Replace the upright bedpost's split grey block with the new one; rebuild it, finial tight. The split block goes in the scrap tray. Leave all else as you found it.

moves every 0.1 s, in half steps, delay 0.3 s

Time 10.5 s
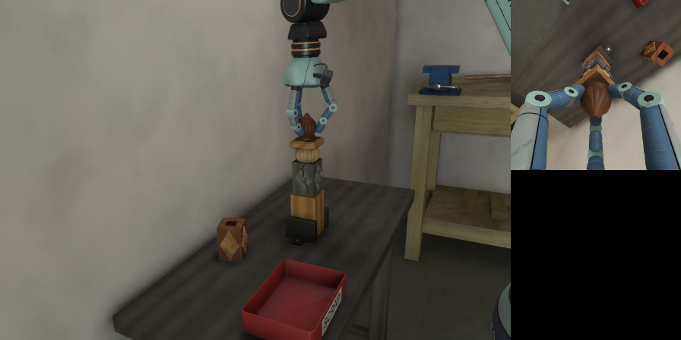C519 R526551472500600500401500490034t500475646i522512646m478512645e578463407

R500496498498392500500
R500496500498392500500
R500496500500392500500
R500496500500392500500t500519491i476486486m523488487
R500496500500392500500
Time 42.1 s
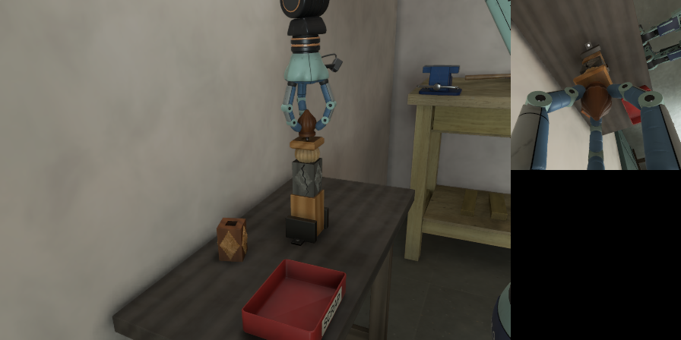C519 R526549472500600500526500403035t500475646i523513646m478513646e578463406

Rt500507497i489496496m510495496
Rt500506498i491497497m508497497
hold
R500498500
R501484504500506500500m509496497
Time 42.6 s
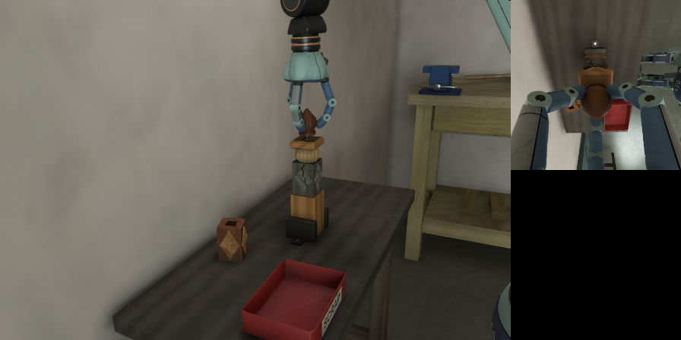C519 R526548472500600500547500412036t500475646i522514646m477513646e578463406

R505470515500512500500
R513472545500516500500
R524482574500520500500
R530492594500522500500
R531502600500522500500
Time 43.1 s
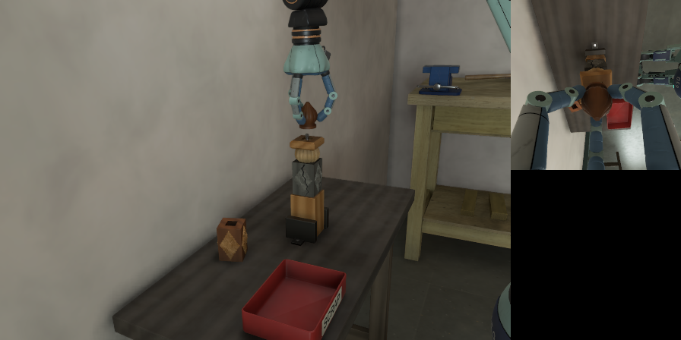C519 R527544476500600500539500408036t500476646i523514646m477514646e578463408

R531518600500522500500t500507497i490495496m511495496
R530532596500522500500t500508497i489494496m512495496
R527554581502522500500t500509497i487493495m513494495
R522574565502520498500
R513588545502516498500
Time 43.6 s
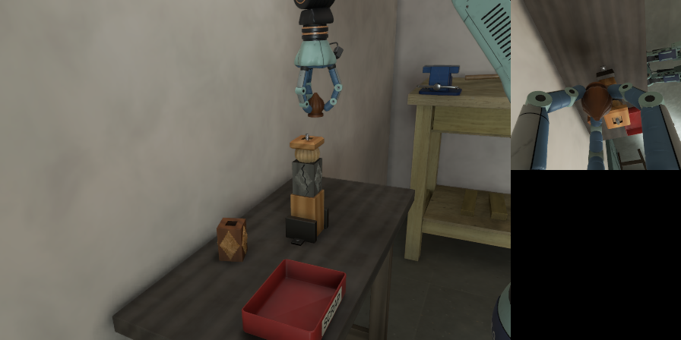C519 R537548505500600499517499402035t500476645i523514646m478514646e576473427

R510600531502512500500
R505602513502510500500
R501606504500508500500
R500606500500506500500
R500604500502506500500
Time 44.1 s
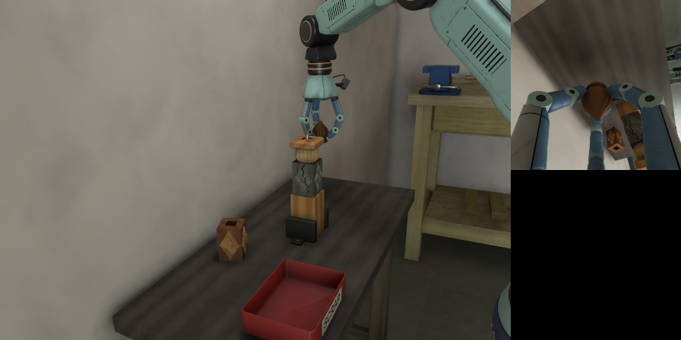C519 R540574514500600500504500400035t500476646i523514646m478514646e573483438

R500598498502506500500
R500588498500506500500
R500572498500504500500
R498552500502502500500
R500538500
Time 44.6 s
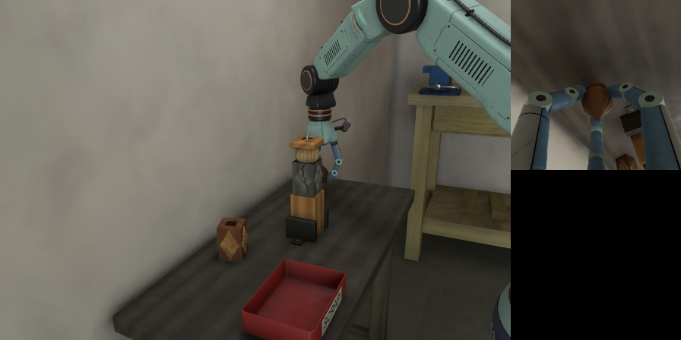C519 R540601515500600499498499400035t500476646i523514646m478514646e569493445

R500530500t500505498i491496497m508496497
R500518500t500502499i497499499m503499499
Rt500499500i501500500m499501500
Rt500497500i503502500m497502500
Rt500495500i504503500m495503500
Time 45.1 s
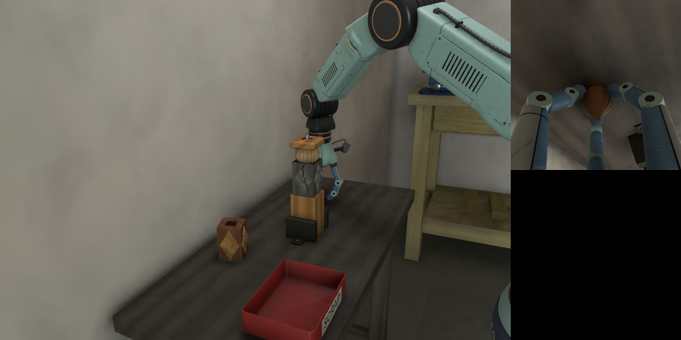C519 R540609515500600500498500400036t500476646i523514646m477514646e568498448

Rt500490500i508504500m492504500
Rt500491501i506503501m494502501
Rm496501501
hold
Ri501500500
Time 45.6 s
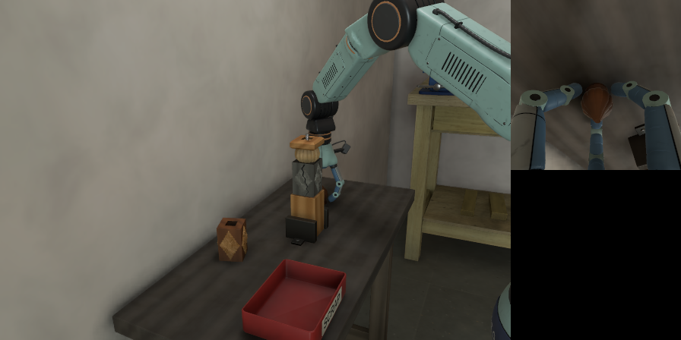C519 R540609514500600500498500400053t500466646i530517646m470518646e568498448

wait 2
R500482500t500488500i510506500m490506500
R500460500t500487500i511506500m489506500
R500434500500502500500
R500414500500504500500
R500404500500508500500m498501500
R500398502500514500500
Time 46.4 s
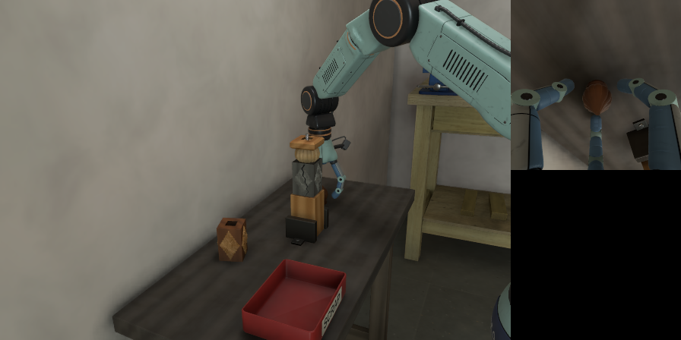C519 R540601514500600500497500400078t500453647i541523647m460523647e569493446

R500398500498516500500
R498400498498516500500
R498400491500516500500
R495400483500518500500
R489408465500520500500
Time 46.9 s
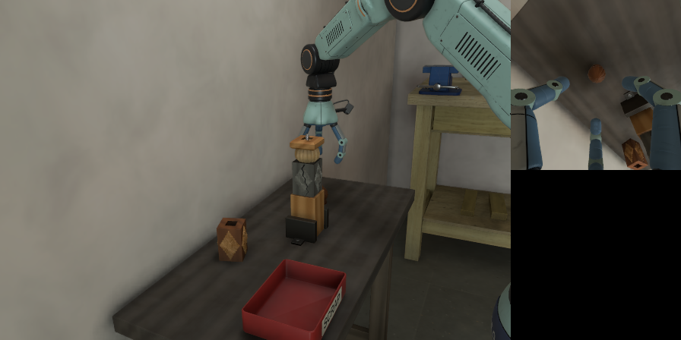C519 R540576514500600500487500401081t500452646i542524647m458524647e573483438

R482418447498522500500
R478434428498520500500
R472454415498520500500
R469474408500520500500
R468488406500518500500
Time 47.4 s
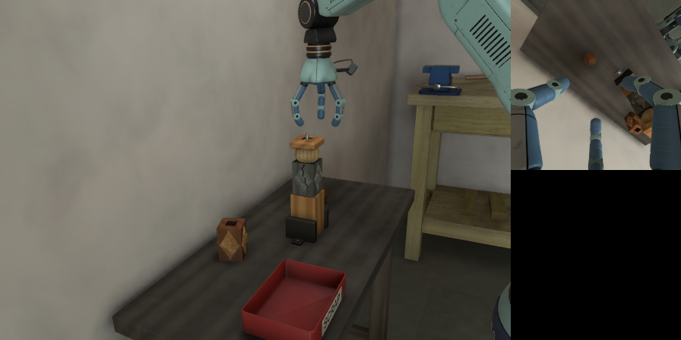C519 R536549502500600500467500406081t500451646i542524647m458524647e575473426

R470498404498516500500
R471510409498514500500
R478534435498510500500
R487556463
R495566487500502500500
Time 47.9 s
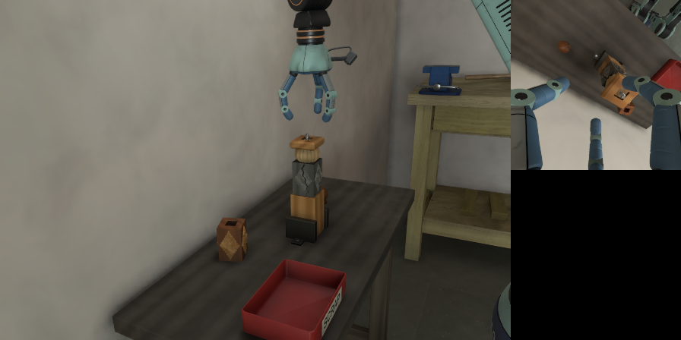C519 R527547477500600500451500413081t500451646i542524647m458524647e578464409

R499564496
R502552500
R500536500
R500518500
hold
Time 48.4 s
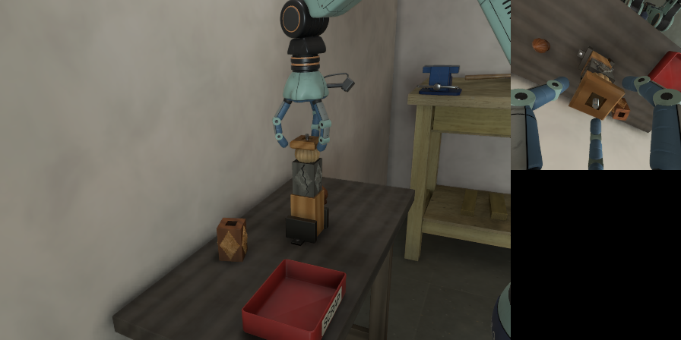C519 R526562472500600500449500414081t500451646i542524647m458524647e575465409

hold
Rt500506500i495497500m505497500
Rt500512500i490494500m510494500
Rt500512500i489494500m511494500
Rt500512500i489494500m511494500
Rt500502499i497499499m503499499
